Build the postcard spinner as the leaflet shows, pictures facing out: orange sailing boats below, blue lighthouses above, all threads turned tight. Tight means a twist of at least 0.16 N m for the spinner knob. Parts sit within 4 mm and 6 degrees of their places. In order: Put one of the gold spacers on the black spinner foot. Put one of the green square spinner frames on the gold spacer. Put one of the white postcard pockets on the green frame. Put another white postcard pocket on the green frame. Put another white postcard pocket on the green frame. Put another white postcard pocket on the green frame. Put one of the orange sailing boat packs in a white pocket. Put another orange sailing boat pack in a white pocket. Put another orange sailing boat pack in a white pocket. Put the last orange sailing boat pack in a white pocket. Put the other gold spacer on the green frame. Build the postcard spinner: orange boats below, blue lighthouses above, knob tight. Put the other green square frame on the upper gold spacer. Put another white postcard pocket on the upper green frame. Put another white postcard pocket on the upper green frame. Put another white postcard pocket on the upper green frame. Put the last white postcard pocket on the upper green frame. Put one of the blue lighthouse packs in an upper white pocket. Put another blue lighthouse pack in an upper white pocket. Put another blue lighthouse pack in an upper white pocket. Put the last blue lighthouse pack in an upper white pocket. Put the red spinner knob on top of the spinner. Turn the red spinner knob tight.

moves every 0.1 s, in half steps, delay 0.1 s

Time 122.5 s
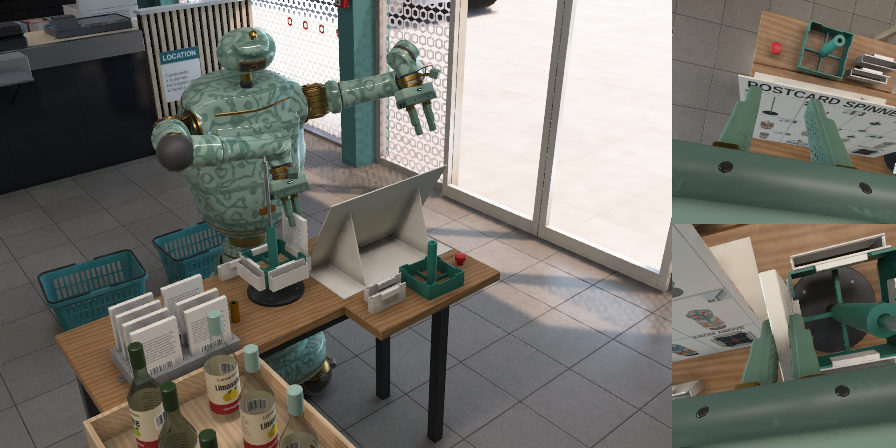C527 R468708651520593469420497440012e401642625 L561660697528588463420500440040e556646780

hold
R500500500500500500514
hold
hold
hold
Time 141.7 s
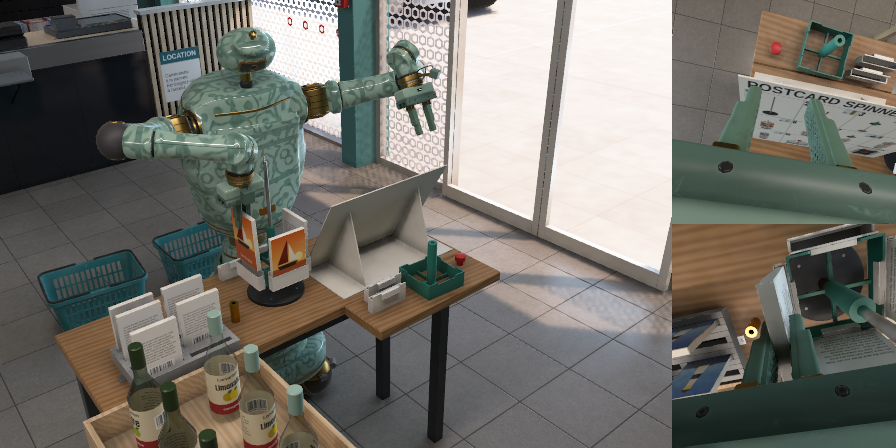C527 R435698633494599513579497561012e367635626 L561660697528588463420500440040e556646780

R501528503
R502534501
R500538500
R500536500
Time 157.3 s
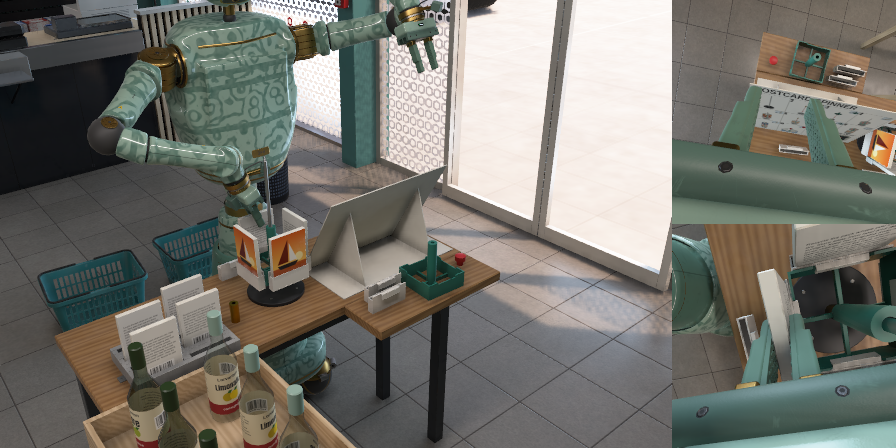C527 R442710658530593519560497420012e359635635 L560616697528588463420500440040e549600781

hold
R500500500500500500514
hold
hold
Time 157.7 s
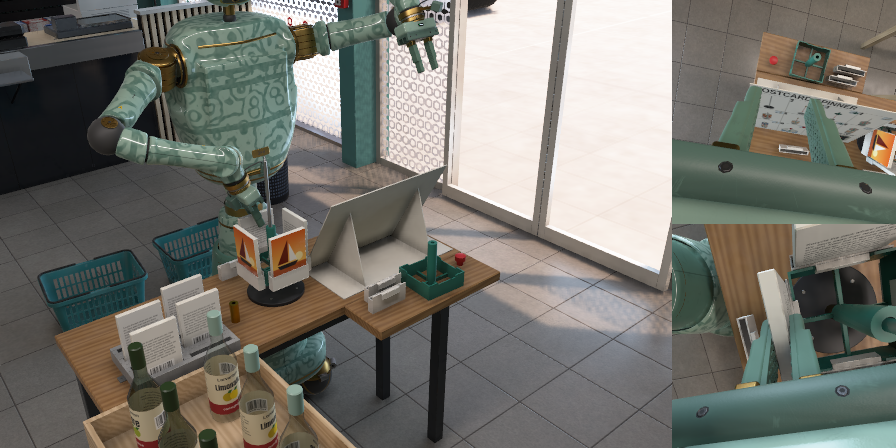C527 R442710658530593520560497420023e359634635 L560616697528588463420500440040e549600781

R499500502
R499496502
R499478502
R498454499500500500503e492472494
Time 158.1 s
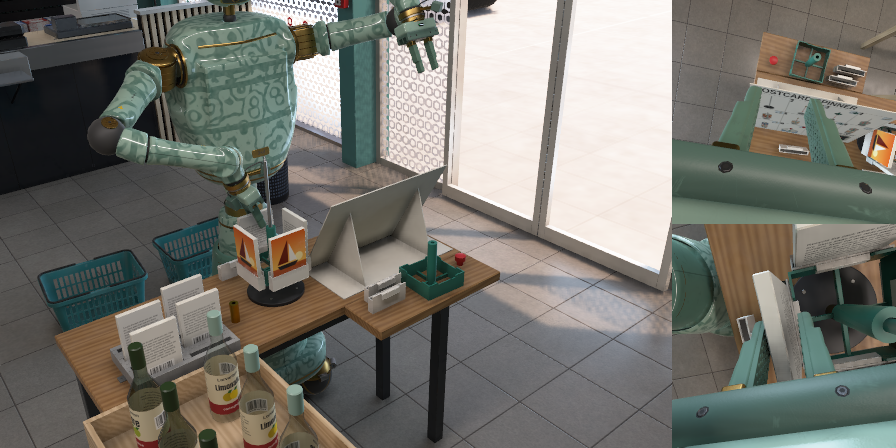C527 R442710658530593520560497420026e359635635 L560616697528588463420500440040e549600781

R495438496503506499500e480466495
R489430486505514494515e462466502
R473422463510534483500
R460414438514552474507
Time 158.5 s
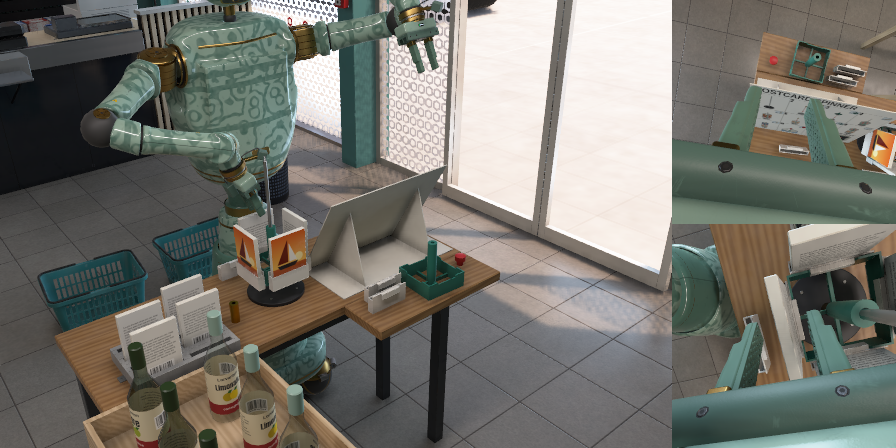C527 R441698657533592520556497418042e355628634 L561617697528588463420500440040e549600781

R470404422516558470500
R492392411512556468500
R520386408509548471500
R541388411506540472500
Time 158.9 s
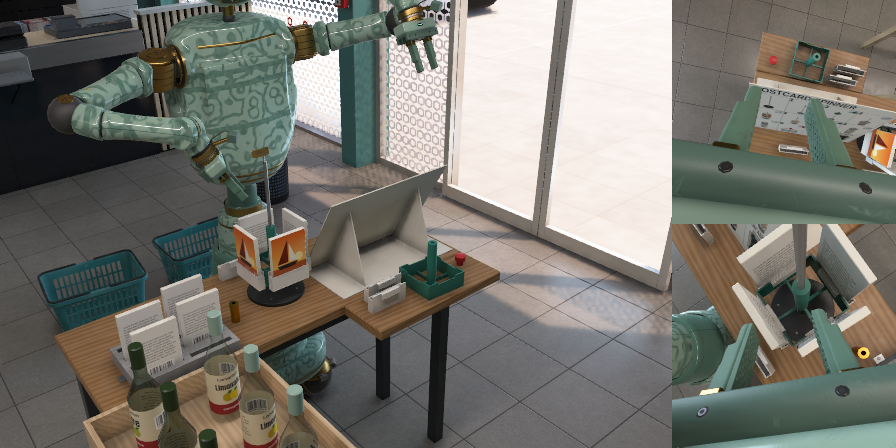C527 R436678642557581510520498402049e334622642 L560616697528588463420500440040e549600781

R563394421503540470500
R582404432500544467500
R605428453494546464500e559506468
R617450474493546462500
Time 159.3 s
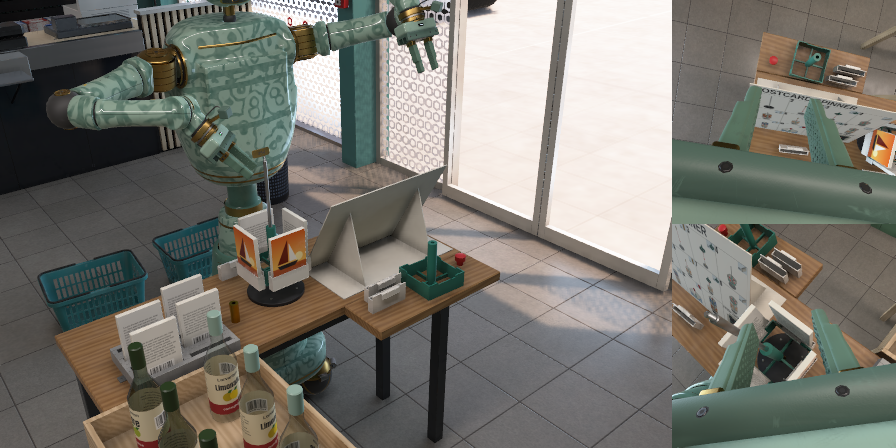C527 R448656625574567492489500401049e337619641 L560616697528588463420500440040e549600781

R604472495493538466500
R574488505494526475500
R539496507495514487500
R511498505496506494500
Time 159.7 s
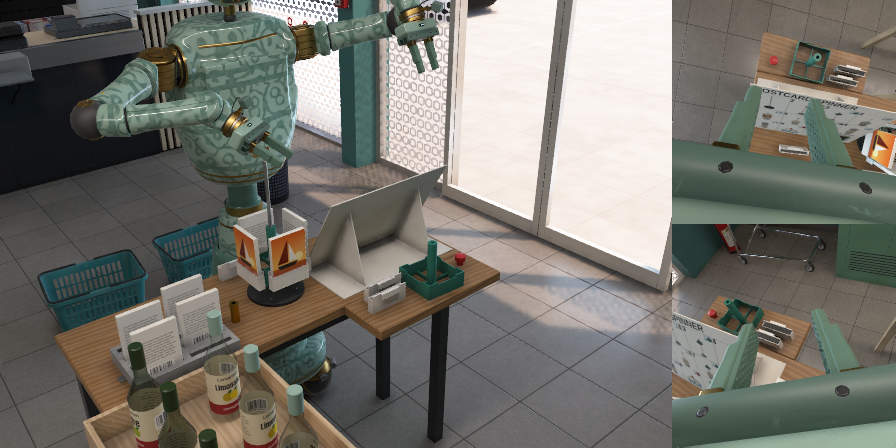C527 R468649622581549468463501407049e352625635 L561617697528588463420500440040e549600781

hold
R499500502
B500500499
B501503492
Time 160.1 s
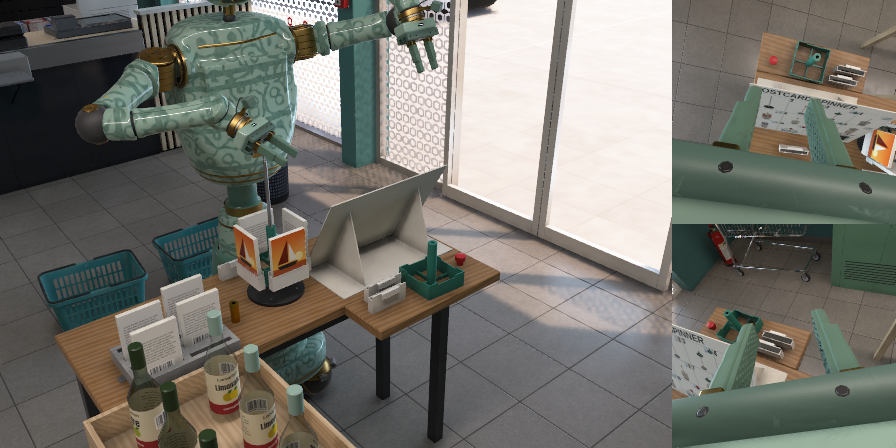C527 R470649622581547465461500408049e354627634 L560616697528588463420500440040e549600781

B504507480
B507512465
B509516451
B511519439
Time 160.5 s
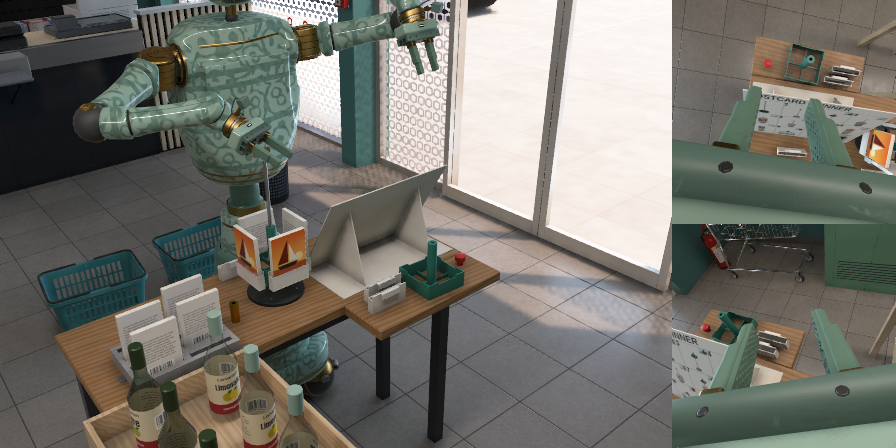C527 R465649620579547461456500410049e350627638 L560616690526588461417500444040e553600775

B513522431
B514524427
B514524426
B514523428
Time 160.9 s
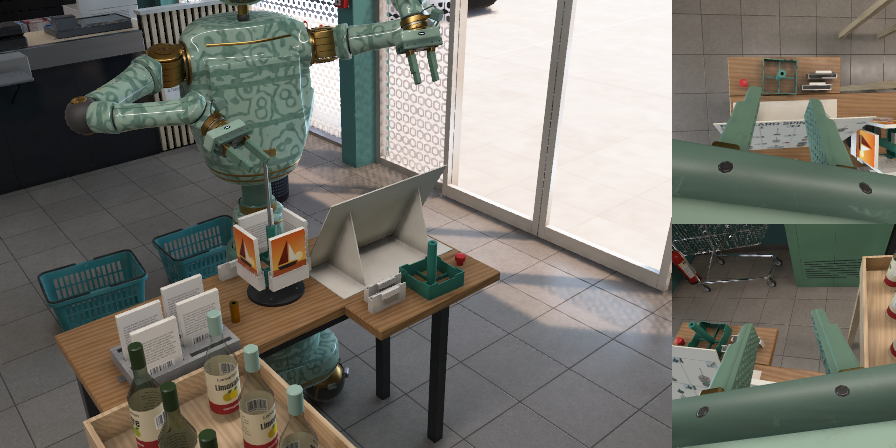C527 R449649614570547446439500420049e340627655 L555616664518588457408500462040e565600749

B513522433
B511519442
B508515451
B506511465
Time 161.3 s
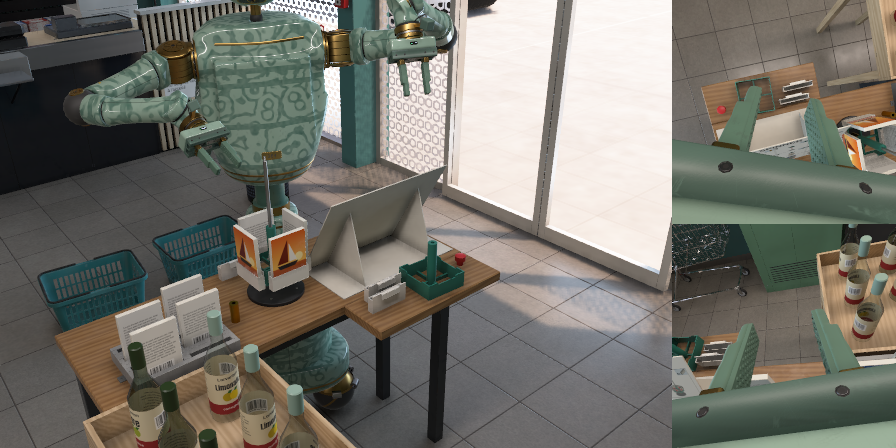C527 R432649611558547434425500434049e333627673 L546617639509588454402500480040e572600721

B503507480
hold
hold
hold
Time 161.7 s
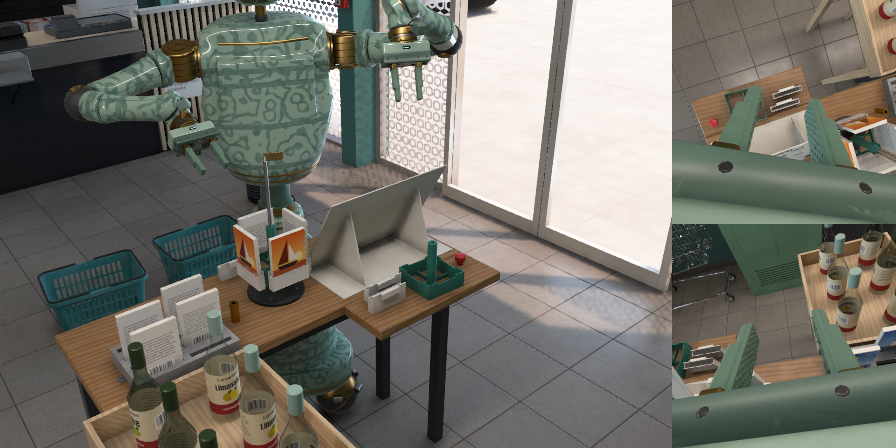C527 R426649611554547430420500439049e331627680 L541617631506588454401500487040e573600711

hold
hold
hold
hold
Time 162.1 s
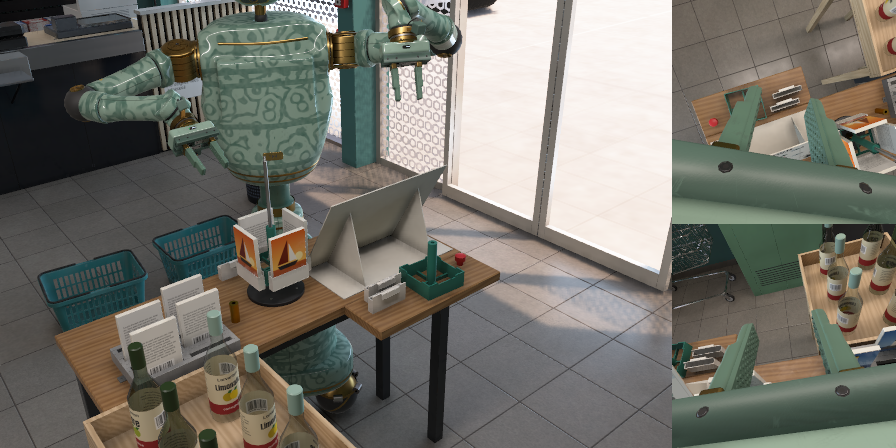C527 R426649611554547430421500439049e331627679 L541616631506588454401500487040e573600711

R483494487496500498500
R461490469494500495500
R431488450489500491500
R408486440485500487500
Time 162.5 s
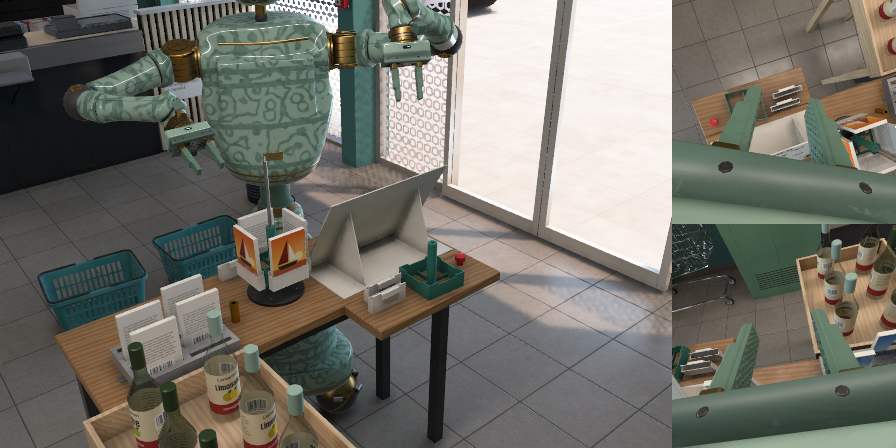C527 R422648608554544429421500439049e329627681 L541616631506588454401500487040e573600711

R389486445483500485500
R382490460483500487500
R394498485487500491500
R412506508489500493500
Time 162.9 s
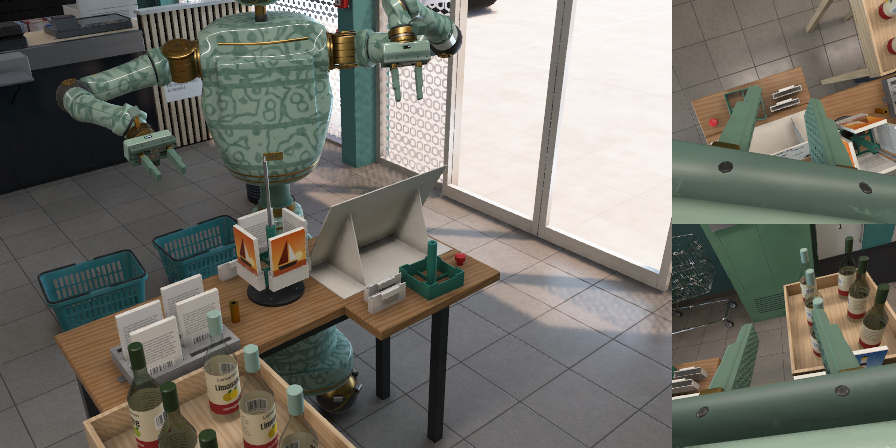C527 R400646597558531425421500439049e320625692 L541616631506588454401500487040e573600711

R425508519492500495500e470462549
R436512524e479458540
R450514526e485462533
R463518531500500500500e486476529
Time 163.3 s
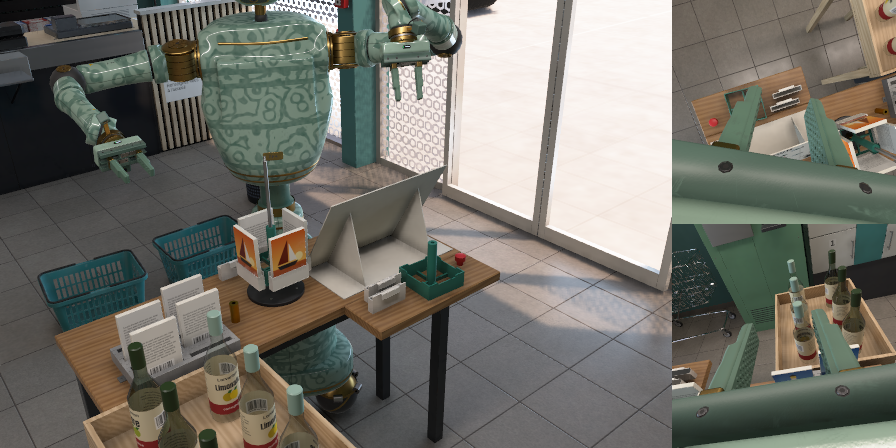C527 R384647600559524423421500439049e314618702 L541616631506588454401500487040e573600711

R467518533e485488533
R469524537e485498533
R484552544502500500500
R498580548504500502500
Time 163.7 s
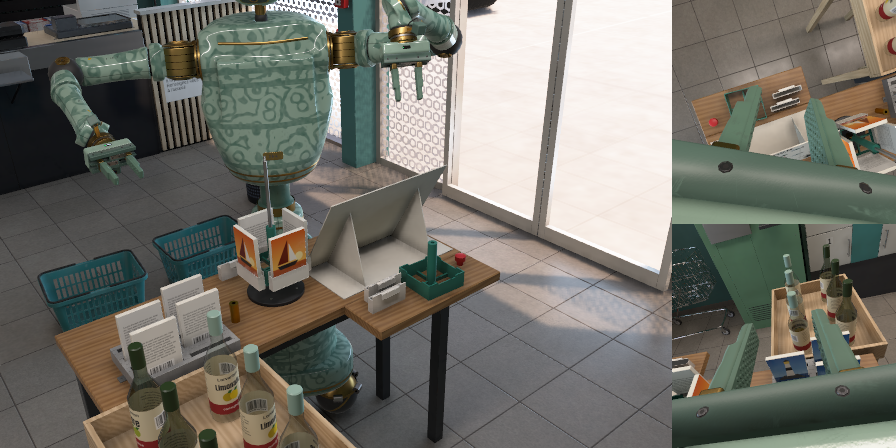C527 R376651607559524423420500439049e311615709 L541617631506588454401500487040e573600711

R520600542507500505500
R541602531507500505500
R558606519508500505500
R567608512509500507500
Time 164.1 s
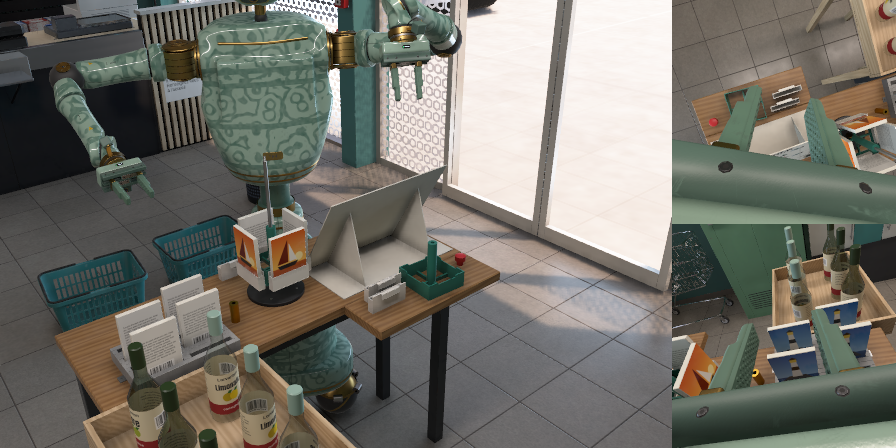C527 R379670616558528424421500439049e312619708 L541616632506588454401500487040e573600711

R575610508509500507500
R581608505509500507500
R584606501511502507500
R586604498511502507500e575554421
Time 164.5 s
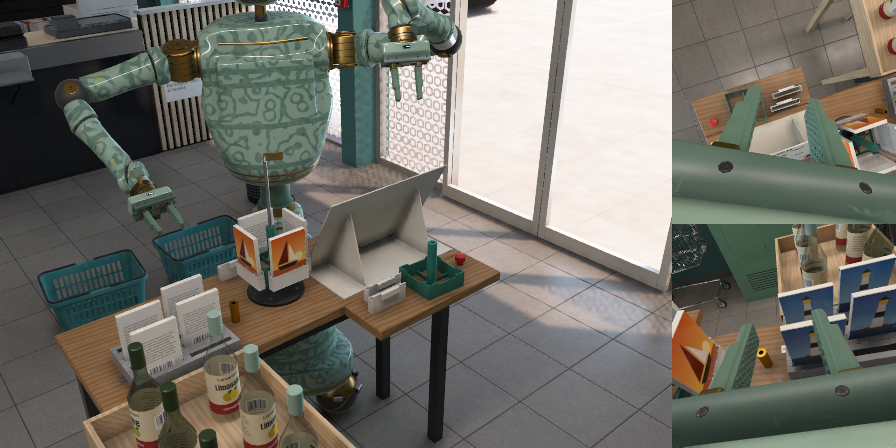C527 R395693617557535426421500439049e321627692 L541616631506588454401500487040e573600711

R586600496509500507500e582556431
R584598495509500507500e589560442
R578592491509500507500e589560456
R571588488507500505500e588560468
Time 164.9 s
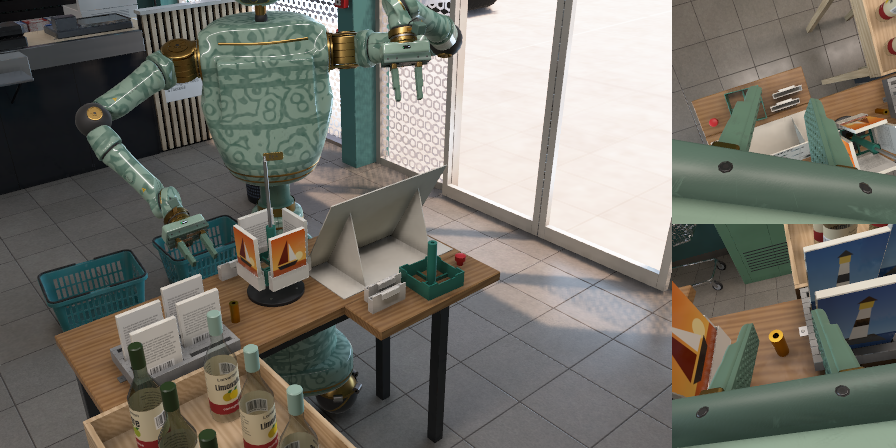C527 R413716616555543428420500439049e338640677 L541616631506588454401500487040e573600711

R555576485504500504500e575554481
R535558483e557542491
R517536486
R505514493
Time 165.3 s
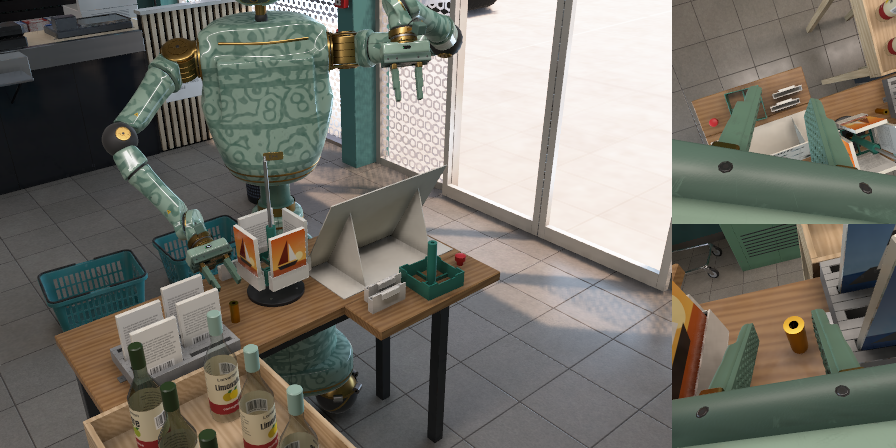C527 R425732613554547430421500439049e354652673 L541617631506588454401500487040e573600711

hold
hold
hold
hold
R499514490
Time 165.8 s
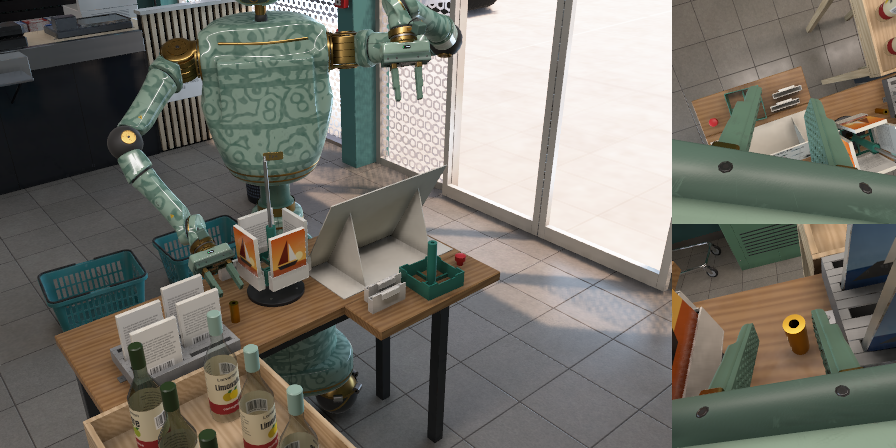C527 R426734612554547430421500439049e356653673 L541616631506588454401500487040e573600711

R500530480500502500500
R504540478
R510542479
R514540481500500502500
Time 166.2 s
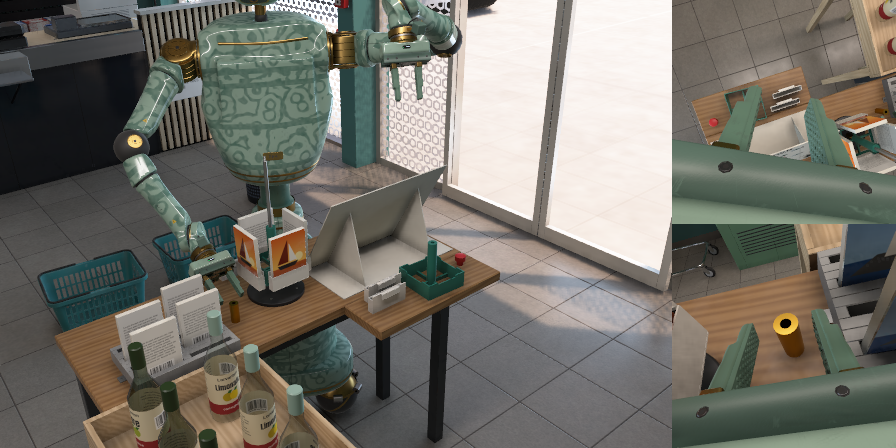C527 R426739609553547429420500440049e361657673 L541616631506588454401500487040e573600711

R513536483
R507522491
hold
hold
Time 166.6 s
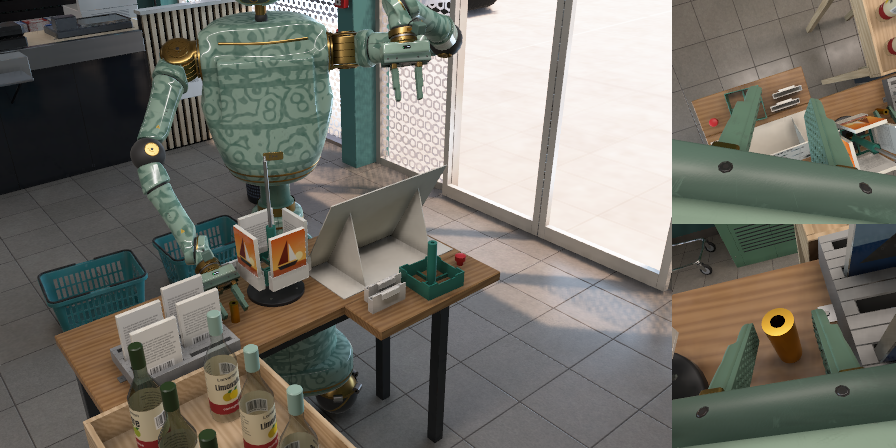C527 R429747605553547430420499440049e370663675 L541616631506588454401500487040e573600711

R498500500500500500493
hold
hold
R500498502500500500493
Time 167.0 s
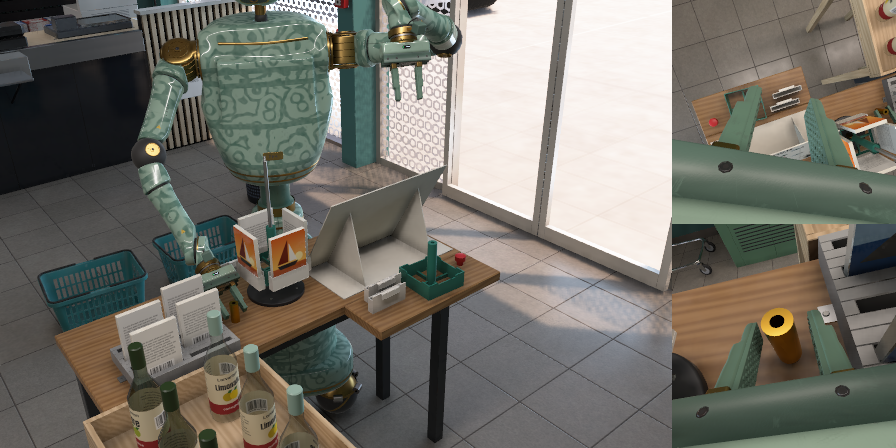C527 R429747605553547430420499440042e370663675 L541616631506588454401500487040e573600711

hold
R500498500500500500493
hold
R500500500500500500493
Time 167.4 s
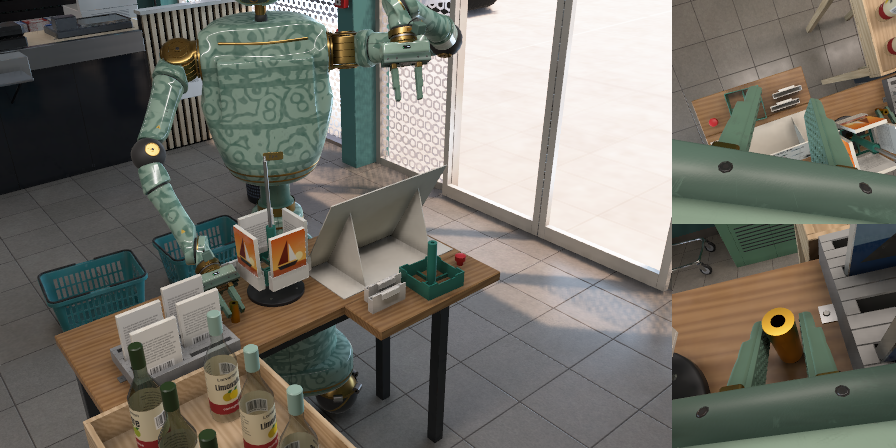C527 R429747605553547430420499440028e370663675 L541616631506588454401500487040e573600711

hold
R498500502500500500495
hold
hold
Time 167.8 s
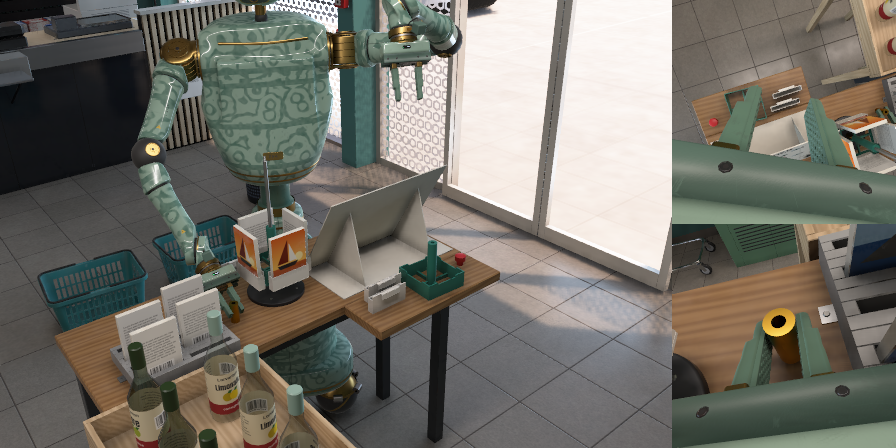C527 R429747605553547430420499440022e370663675 L541616631506588454401500487040e573600711

R500500500
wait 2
R500478500
R500452502500498500500
R501426506500492500500
R499412514500482500500e440428475
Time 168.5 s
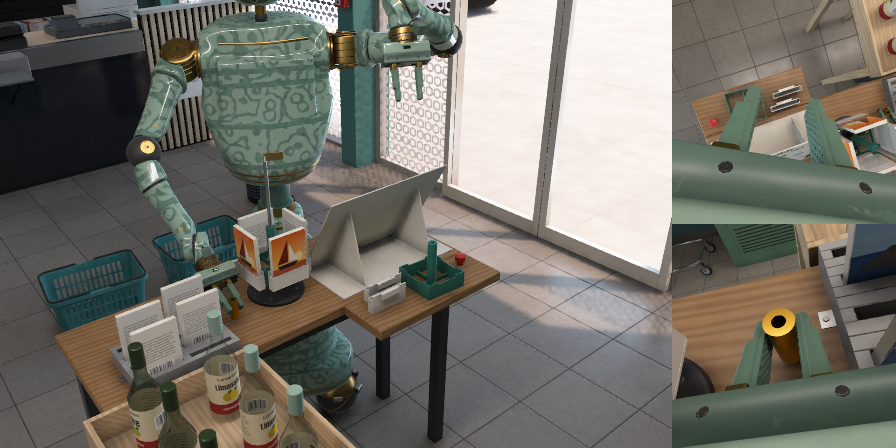C527 R428742605553548430420499440022e366660673 L541616631506588454401500487040e573600711

R500392522502474500500
R500376528502468502500
R503366532502462502500
R505360534502460502500
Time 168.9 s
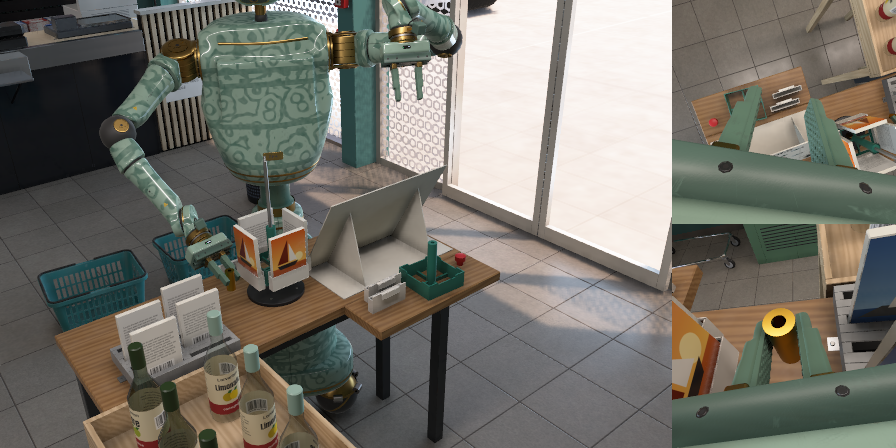C527 R428721609563549440431500428022e352642669 L541616631506588454401500487040e573600711

R507364536502460502500
R509370535502462502500
R505368534500462502500
R505362538500458502500
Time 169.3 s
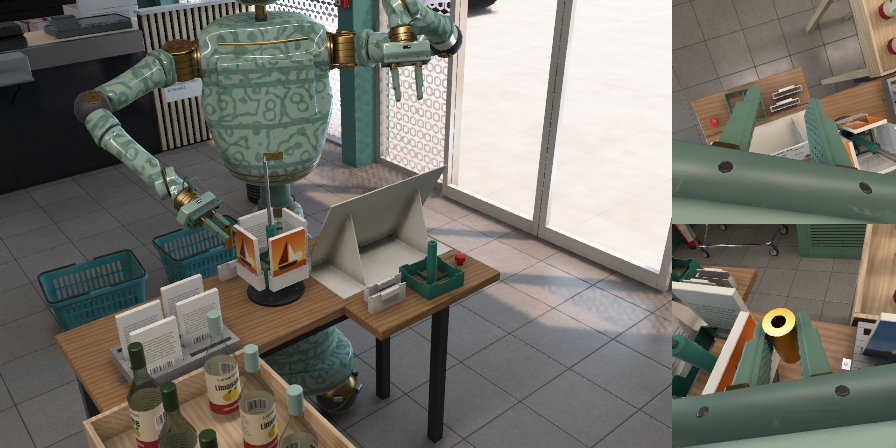C527 R430693616576551460454500411022e337629674 L541616631506588454401500487040e573600711

R512360543500452500500
R520362544500448500500
R528366546500444500500
R538374549500438500500
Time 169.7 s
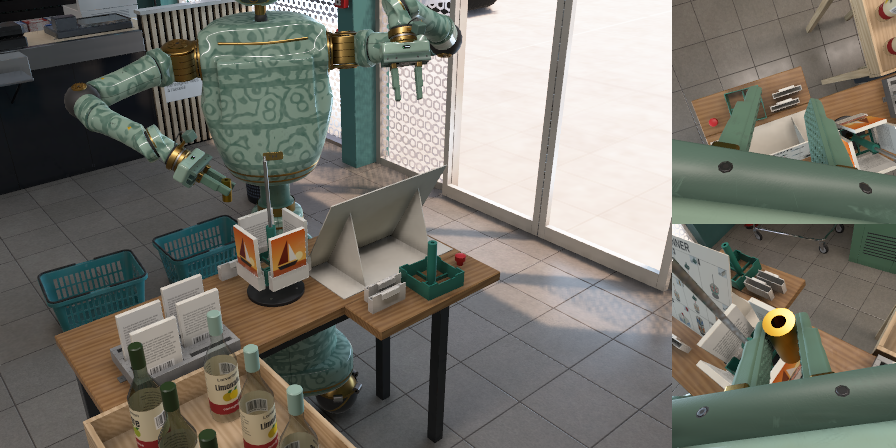C527 R432664625585551487485500401022e332624678 L541616631506588454401500487040e573600711

R553400550502434498500
R566434548502434498500
R577454550504426496500
R577460552504418496500
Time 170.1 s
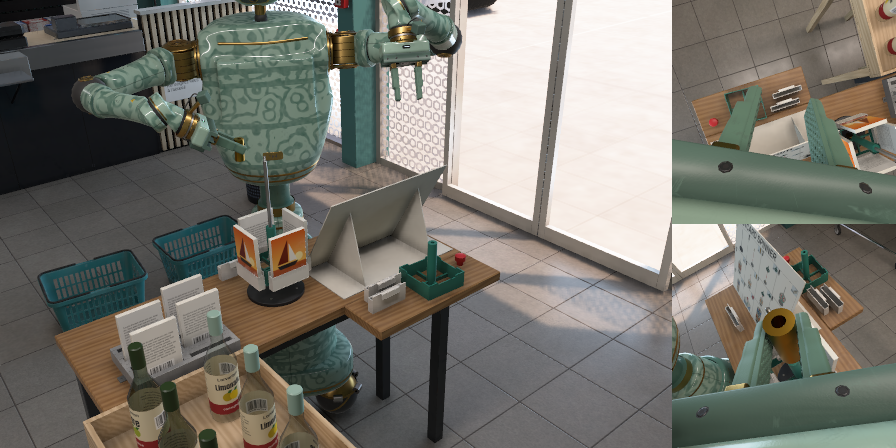C527 R442644635582550526531500405022e343618668 L541616631506588454401500487040e573600711

R554470545502426498500
R525482536502442498500
R504508522500464500500
R497534510500482500500
